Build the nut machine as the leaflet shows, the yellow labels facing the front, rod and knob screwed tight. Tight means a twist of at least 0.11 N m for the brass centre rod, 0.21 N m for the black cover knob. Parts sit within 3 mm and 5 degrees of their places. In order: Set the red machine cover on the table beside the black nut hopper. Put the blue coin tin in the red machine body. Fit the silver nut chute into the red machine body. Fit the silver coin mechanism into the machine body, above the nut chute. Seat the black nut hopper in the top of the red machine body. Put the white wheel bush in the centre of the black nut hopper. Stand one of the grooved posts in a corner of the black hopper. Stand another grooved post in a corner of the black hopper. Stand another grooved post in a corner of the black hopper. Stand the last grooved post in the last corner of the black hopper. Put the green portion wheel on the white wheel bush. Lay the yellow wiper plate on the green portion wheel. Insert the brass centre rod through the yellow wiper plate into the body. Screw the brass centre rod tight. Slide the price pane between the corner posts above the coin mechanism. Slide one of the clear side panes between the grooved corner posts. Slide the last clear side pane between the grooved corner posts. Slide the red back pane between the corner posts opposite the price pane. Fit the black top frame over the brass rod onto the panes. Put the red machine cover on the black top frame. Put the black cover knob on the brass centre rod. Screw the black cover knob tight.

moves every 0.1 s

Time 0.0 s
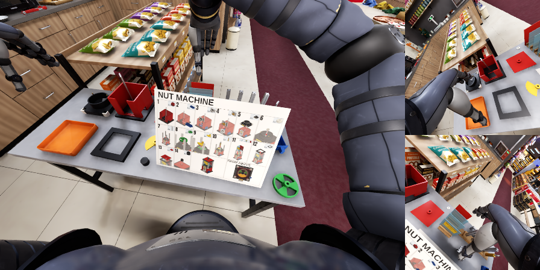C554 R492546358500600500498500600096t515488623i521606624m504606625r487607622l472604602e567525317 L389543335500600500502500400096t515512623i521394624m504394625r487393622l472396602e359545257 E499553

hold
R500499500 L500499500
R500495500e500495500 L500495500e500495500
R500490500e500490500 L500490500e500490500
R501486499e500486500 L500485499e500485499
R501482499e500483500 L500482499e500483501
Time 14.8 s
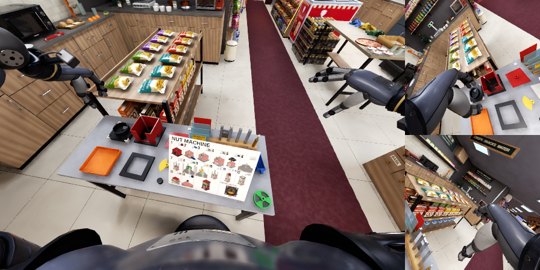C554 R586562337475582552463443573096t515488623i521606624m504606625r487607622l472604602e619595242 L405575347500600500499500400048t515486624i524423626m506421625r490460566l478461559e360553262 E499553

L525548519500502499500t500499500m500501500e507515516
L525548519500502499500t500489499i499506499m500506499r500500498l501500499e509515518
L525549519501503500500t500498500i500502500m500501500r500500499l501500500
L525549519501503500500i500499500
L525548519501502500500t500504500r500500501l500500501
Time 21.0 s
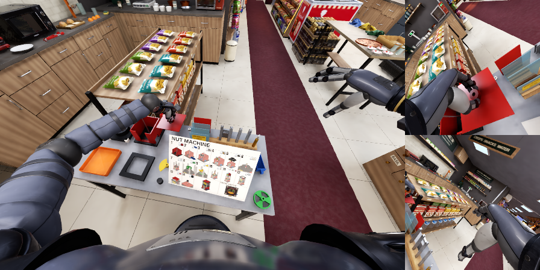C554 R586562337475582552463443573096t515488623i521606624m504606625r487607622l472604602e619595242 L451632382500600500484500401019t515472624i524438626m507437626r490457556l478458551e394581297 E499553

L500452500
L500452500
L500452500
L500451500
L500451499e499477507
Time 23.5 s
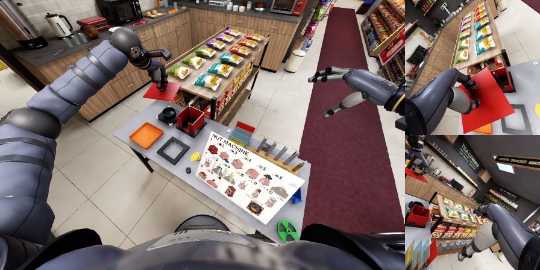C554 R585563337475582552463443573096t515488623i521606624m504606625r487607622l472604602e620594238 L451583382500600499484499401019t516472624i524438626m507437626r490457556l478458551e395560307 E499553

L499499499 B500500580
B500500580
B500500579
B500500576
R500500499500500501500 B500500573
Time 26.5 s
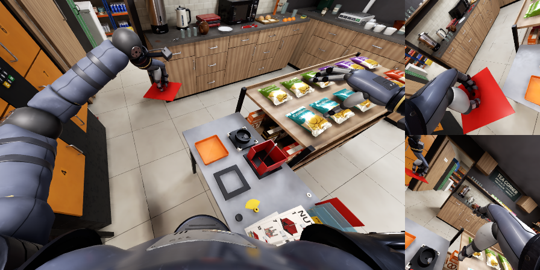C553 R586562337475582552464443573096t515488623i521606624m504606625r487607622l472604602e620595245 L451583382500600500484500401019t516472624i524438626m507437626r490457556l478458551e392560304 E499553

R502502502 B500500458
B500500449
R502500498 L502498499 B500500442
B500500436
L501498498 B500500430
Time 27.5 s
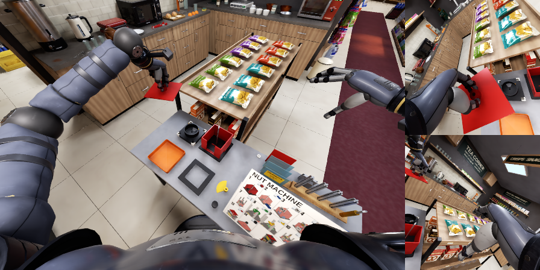C554 R586563336475582552464443574096t515488623i521606624m504606625r487607622l472604602e618595245 L452583382499600499483499401019t516472624i524438626m507437626r490457556l478458551e391560301 E499553

B500500425
B500500429
B500500435
B500500442
L499499499 B500500450
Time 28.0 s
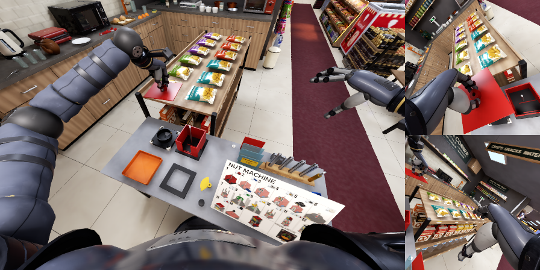C554 R586563336475582552464443574096t515488623i521606624m504606625r487607622l472604602e618595244 L452583382499600499483499401019t516472624i524438626m507437626r490457556l478458551e391560302 E499553

R499499500 B500500459
R498499500 L498499499t501483495 B500500468
L498499499500499499500 B500500478
R498500500 B500500489
R498500500500499500500 L498500499
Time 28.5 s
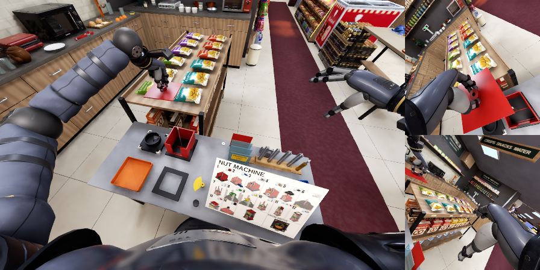C554 R586563337475582552464443574096t515488623i521606624m504606625r487607622l472604602e619595242 L451583382500600499484499401019t516472624i524438626m507437626r490457556l478458551e393560304 E499553

hold
L499499500
hold
R501500500
hold
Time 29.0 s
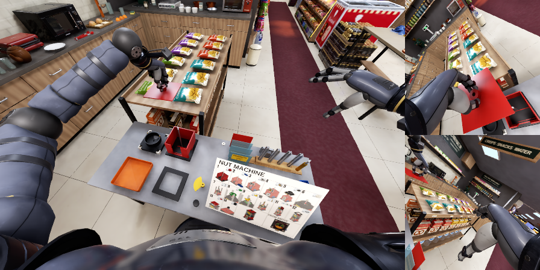C554 R586563337475582551464443573096t515488623i521606624m504606625r487607622l472604602e619595242 L451583382500600499484499401019t516472624i524438626m507437626r490457556l478458551e393560304 E499553

hold
hold
R500501499 L500501500
R500506499e500507500 L500505499e500506500
R500513500e500514500 L500512499e500514500
R500520500e500519500 L500519500e500519500
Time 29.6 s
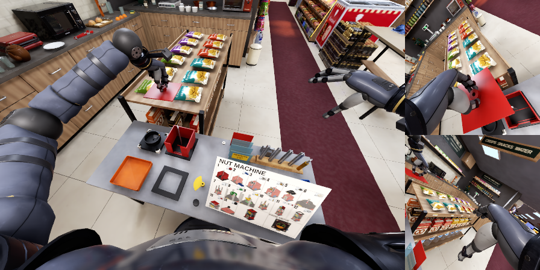C554 R586563337475582552464443573096t515488623i521606624m504606625r487607622l472604602e619594242 L451584382500600499484499401019t515472624i524438626m507437626r490457556l478458551e393559304 E499553

R500524500e498523499 L500524500e500522500
R500525500e498524498 L500525500e499523499
R500522500e499522499 L500521500e500521500
R500520499e500520500 L500518499e500520500
R500519499e500520500 L500518499e500519500
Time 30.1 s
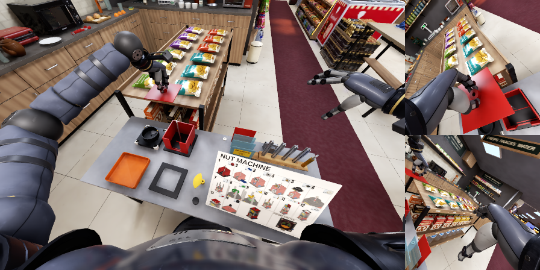C554 R586564337475582551464443573096t515488623i521606624m504606625r487607622l472604602e618595242 L451585382500600499484499401019t515472624i524438626m507437626r490457556l478458551e393560304 E499553

R500519499e500519500 L500519500e500519500
R500519500e500519500 L500518500e500519500
R500518500e501519500 L500517500e500518500
R500519499e500520500 L500518499e500519500
R500519499e500520500 L500518499e500520500
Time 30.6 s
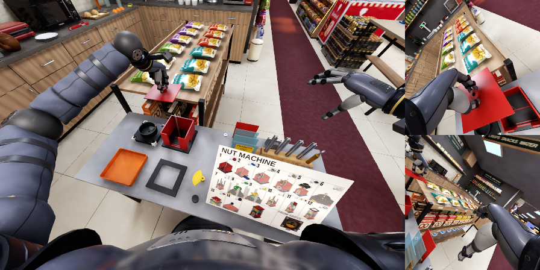C554 R586564337475582551464443573096t515488623i521606624m504606625r487607622l472604602e618595241 L451585382500600499484499401019t515472624i524438626m507437626r490457556l478458551e393560304 E499553

R500519500e501519501 L500518499e500519500
R500515500e503516502 L500514500e501517501
R500508499e503510502 L500508500e501512501
R500502499
hold
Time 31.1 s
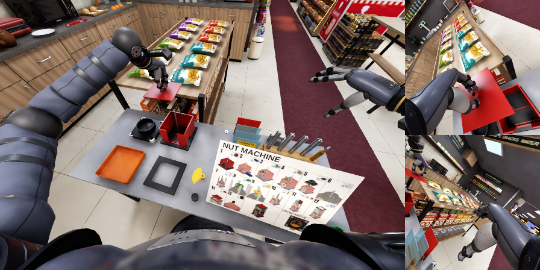C554 R586562337475582551464443573096t515488623i521606624m504606625r487607622l472604602e619595242 L451583382500600499484499401019t515472624i524438626m507437626r490457556l478458551e393560304 E499553

hold
hold
hold
L491505500
L481511500
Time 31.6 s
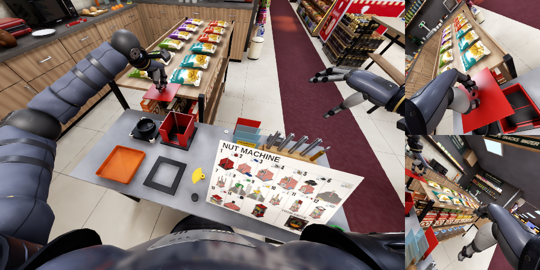C554 R586563337474582551464443573096t515488623i521606624m504606625r487607622l472604602e619595242 L448585382500600499484499401019t515472624i524438626m507437626r490457556l478458551e392561303 E499553

L470518499
L463522499500501500500
L457527500500502500500
L453529500
L451530500500501500500
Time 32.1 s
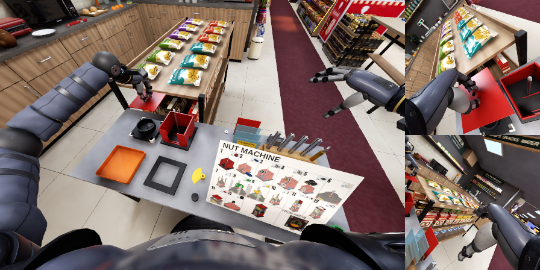C554 R586563337474582551464443573096t515488623i521606624m504606625r487607622l472604602e619595242 L426599382500600499482499402019t515472624i524438626m507437626r490457556l478458551e381566293 E499553

L451530500500502500500
L451531499e484504480
L451530499501502500500
L451530500
L452530500500502500500
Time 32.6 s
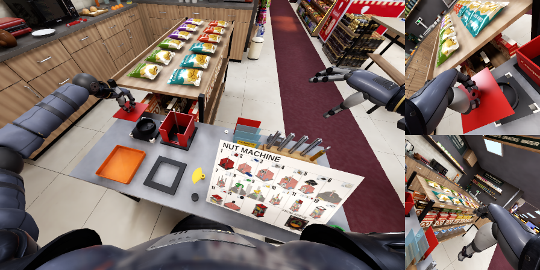C554 R586563337475582551464443573096t515488623i521606624m504606625r487607622l472604602e619595242 L399616382500600499478499402019t515472624i524438626m507437626r490457556l478458551e374570282 E499553

L452531500500502500500
L452531500
L454533500500501500500
L459536500500502500500
L474538499
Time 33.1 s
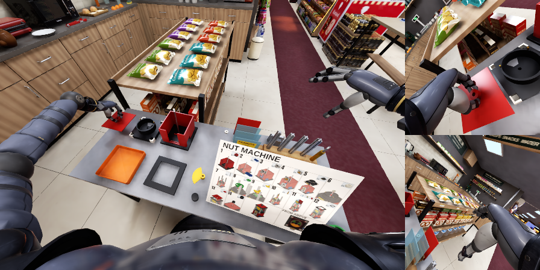C554 R586562337475582551464443573096t515488623i521606624m504606625r487607622l472604602e619595242 L375635382501600499475499403019t515472624i524438626m507437626r490457556l478458551e375575281 E499553

L488537500
L497530500
L500521500
L500510500t503483495m499509496
hold
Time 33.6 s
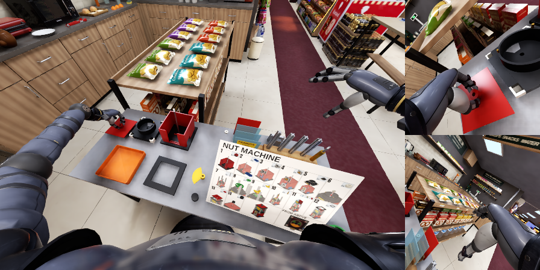C554 R586563337475582551464443573096t515488623i521606624m504606625r487607622l472604602e619595242 L373648382500600499475499403019t516472624i524438626m506437626r490457556l478458551e380581284 E499553

hold
L501499499
hold
L500500500
L500503500
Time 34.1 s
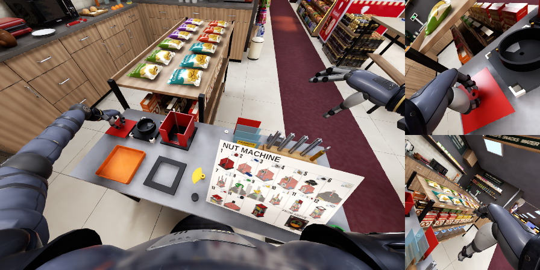C554 R586563337475582551464443573096t515488623i521606624m504606625r487607622l472604602e619595242 L373648382500600499475499403019t516472624i524438626m506438625r490457556l478458551e380581284 E499553

L501506500
L501508500
L500507500
L499504500
hold
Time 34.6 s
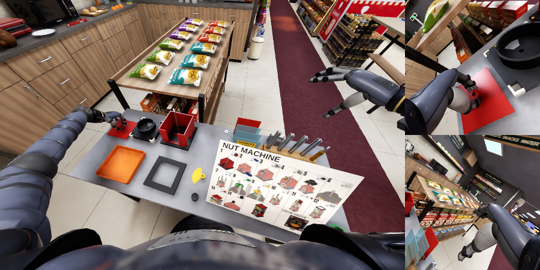C554 R586563337475582552464443573096t515488623i521606624m504606625r487607622l472604602e619595242 L373651382500600499475500403019t516472624i524438626m506438625r490457556l478458551e382583285 E499553

hold
Lt501483495i498510497m500508497
Lt500487497i498507498m500506498
Lt500496499i499502499m500502499
Lt500501500i500499500m500499500
Lt501502500i501498500m500498500
Lt501503500i500497500m500497500
L500501499t500504500i500496500m500496500
Lt499507500i500489500m500490500r500502503l500502504
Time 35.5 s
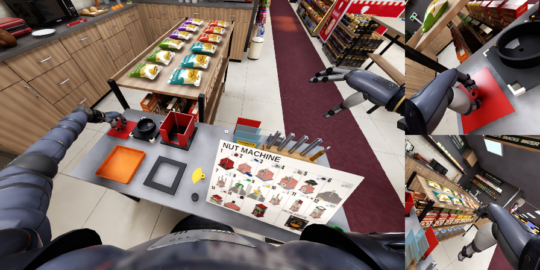C554 R586563337475582551464443573096t515488623i521606624m504606625r487607622l472604602e619595242 L373652382500600499475499403027t517476624i524434626m506434625r490457556l478458551e382583285 E499553

Lt499505500r500501503l500501503
Lr500502506l501502506
Li500498500r500501504l501501504
Lt499500500i500501500l500500503
R500500500 Lr500500502l500500502
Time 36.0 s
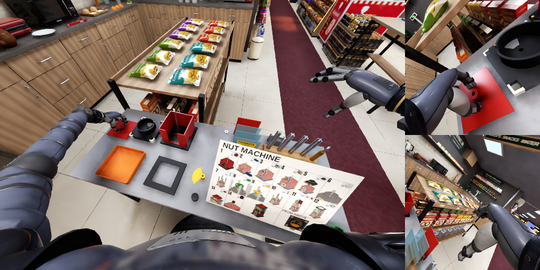C554 R586563337475582551464443573096t515488623i521606624m504606625r487607622l472604602e619595242 L373652382500600499475499403040t515481624i524426626m506425625r490459563l478460558e382583285 E499553

Lr500500502
Lr500500502
Lr500500502l501500501
L500498500
L500489500e494493498
L500480500r500501501e490489495
L499477500e490489495
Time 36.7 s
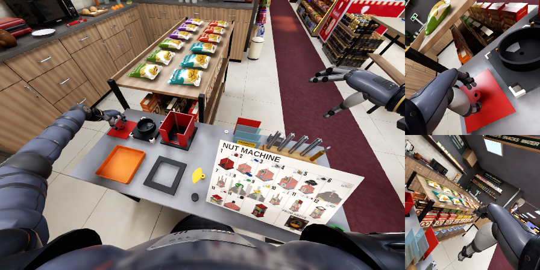C554 R586563337475582551464443573096t515488623i521606624m504606625r487607622l472604602e619595242 L373647382500600499475499403040t515481624i524426626m506425625r490459566l479461559e380580284 E499553

L500480500
L500488500
hold
hold
Li500499500
Lt500503501i499495501m500504498
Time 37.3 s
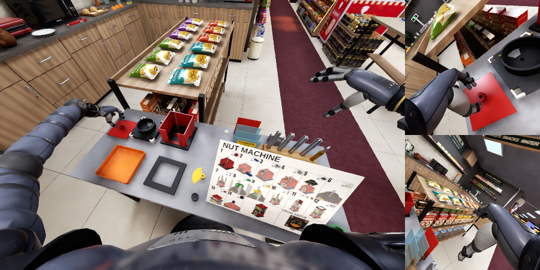C554 R586562337475582551464443573096t515488623i521606624m504606625r487607622l472604602e619595242 L373642382500600499475499403040t515481624i524426626m506425625r490460566l479461559e377578283 E499553

Lt500512501i497485501m499517487
Lt500523500i496479500m499530468
Lt500525498i494479498m500524459
Lt500519497i494483497m501512466
Lm501502485
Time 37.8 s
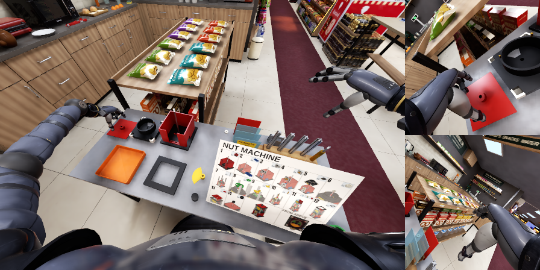C554 R586562337475582551464443573096t515488623i521606624m504606625r487607622l472604602e619595242 L373642382500600499475499403065t515508624i517398625m506456582r490460566l479461559e377578283 E499553

Lm500501494
Lm500500496
hold
hold
hold
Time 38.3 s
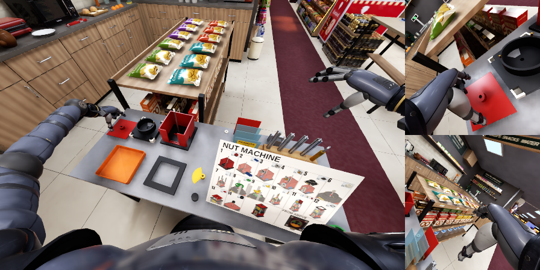C554 R586562337475582551464443573096t515488623i521606624m504606625r487607622l472604602e619595242 L373642382500600499475499403071t515512623i516394624m506457574r490460566l479461559e377578283 E499553

L500492500
L500484500
L500478500
L500477500
L500480500
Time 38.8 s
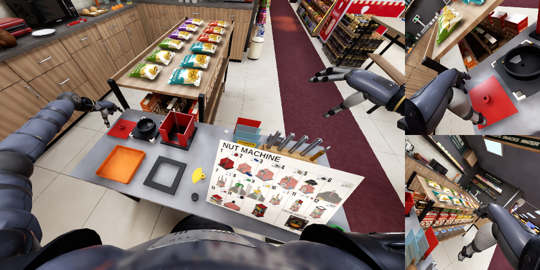C554 R586562337475582551464443573096t515488623i521606624m504606625r487607622l472604602e619595242 L373632382500600499475499403071t515512623i516394624m506457574r490460566l479461559e375575282 E499553

L500485500
L500491500
hold
hold
hold
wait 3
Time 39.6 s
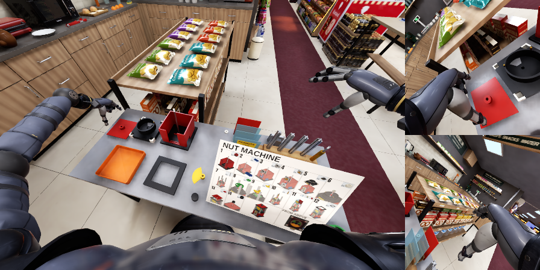C554 R586562337475582551464443573096t515488623i521606624m504606625r487607622l472604602e619595242 L373629382500600499475499403071t515512623i516394624m506457574r490460566l479461559e374573281 E499553

R500496500e500496500 L500497500e499495499
R500491500e500491500 L500491500e499489499
R500485500e499485500 L500484500e500484499
R500481499e499481500 L500480499e500481499
R500476499e501477501 L500476499e499479499
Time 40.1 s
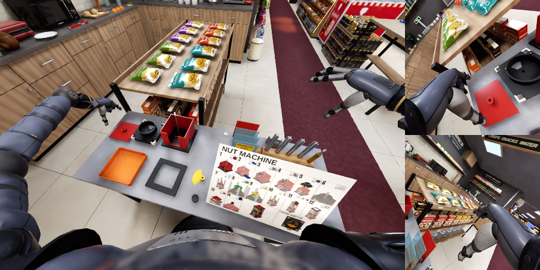C554 R586562337475582551464443573096t515488623i521606624m504606625r487607622l472604602e619596242 L373629382500600499475499403071t515512623i516394624m506457574r490460566l479461559e374574281 E499553

R500475500e502476502 L500475500e499478499
R500476500e502477501 L500476500e499478500
R500481500e500480500 L500480500e500480500
R500481500e500481500 L500481500e500481500
R500482500e499481500 L500482500e500481500
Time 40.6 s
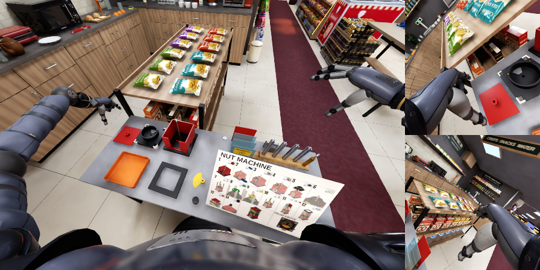C554 R586561337475582551464443573096t515488623i521606624m504606625r487607622l472604602e620594243 L373627382500600499475499403071t515512623i516394624m506457574r490460566l479461559e374573281 E499553

R500480500e500480500 L500481500e500480500
R500479500e500480500 L500480500e500480500
R500479500e500480500 L500479500e500480500
R500480500e500480500 L500479500e500480500
R500482500e499481499 L500481500e500481500
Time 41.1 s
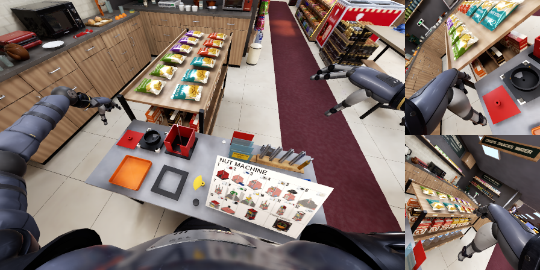C554 R586561337475582551464443573096t515488623i521606624m504606625r487607622l472604602e620594243 L373627382500600499475499403071t515512623i516394624m506457574r490460566l479461559e374573281 E499553

R500481500e499481499 L500481500e500481500
R500480499e499480500 L500480500e500480500
R500479499e500480500 L500479500e500479500
R500480500e500480500 L500480500e500480500
R500482500e499481499 L500481500e500481499
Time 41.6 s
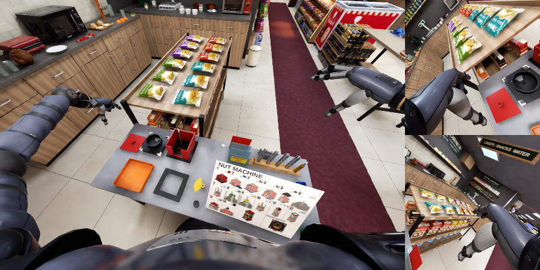C554 R586561337475582551464443573096t515488623i521606624m504606625r487607622l472604602e620595243 L373627382500600499475499403071t515512623i516394624m506457574r490460566l479461559e374573281 E499553

R500485500e497484498 L500485500e501482500
R500490500e497489498 L500491500e501487500
hold
hold
hold
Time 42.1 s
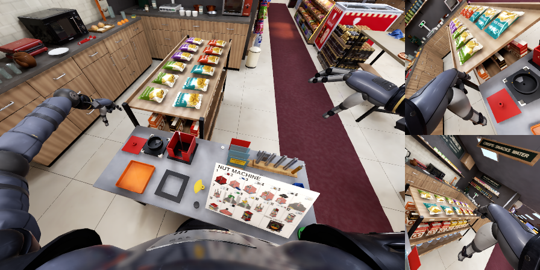C554 R586563337475582551464443573096t515488623i521606624m504606625r487607622l472604602e619595242 L373629382500600499475499403071t515512623i516394624m506457574r490460566l479461559e374573281 E499553

hold
hold
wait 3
B500500498
B500500494
B500500488
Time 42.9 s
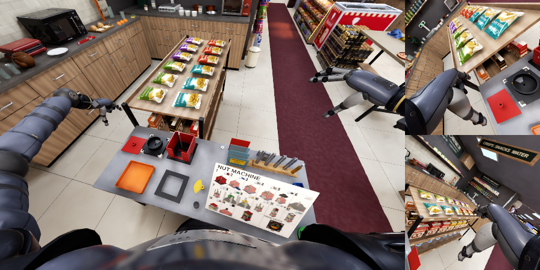C554 R586563337475582551464443573096t515488623i521606624m504606625r487607622l472604602e619595242 L373629382500600499475499403071t515512623i516394624m506457574r490460566l479461559e374573281 E499553

B500500481
B500500475
R502500499 L502499500 B500500470
B500500465
B500500459
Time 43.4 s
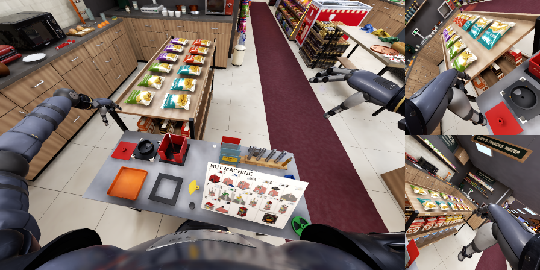C554 R586563337475582551464443573096t515488623i521606624m504606625r487607622l472604602e619595242 L374629382500600499475499403071t515512623i516394624m506457574r490460566l479461559e374573281 E499553

L500500501 B500500454
L501500501 B500500449
B500500445
B500500440
R501500499 B500500436
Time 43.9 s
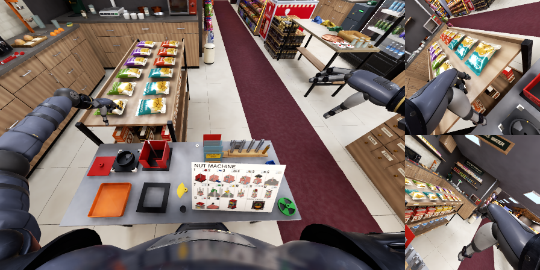C554 R586563337475582551464443573096t515488623i521606624m504606625r487607622l472604602e619595242 L374629382500600499475499403071t515512623i516394624m506457574r490460566l479461559e374573282 E499553

L501499500 B500500432
B500500429
B500500426
B500500423
B500500421
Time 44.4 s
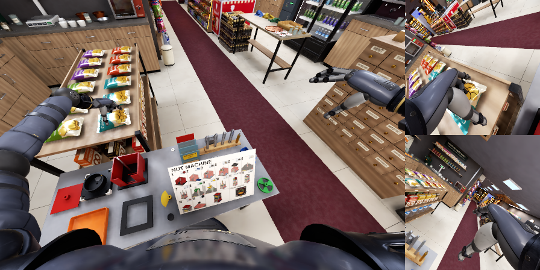C554 R586563337475582551464443573096t515488623i521606624m504606625r487607622l472604602e619595242 L374629382500600499475499403071t515512623i516394624m506457574r490460566l479461559e374573282 E499553

L500500500501501500500 B500500419
B500500417
L501500499500500500500 B500500416
L501499499 B500500415
B500500415
